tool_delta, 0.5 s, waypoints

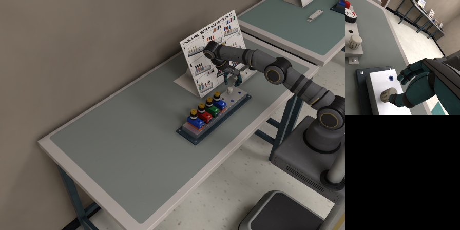R 281 1075 1268, 0 100 1, 99 0 -17, 30, tips 13 18 105, 20 61 105, 6 61 106. Base. Camera 1173, 0 71 70, 100 0 0

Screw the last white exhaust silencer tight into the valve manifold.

R555521470501500410499t500500500i500499501m500500500 B500499500
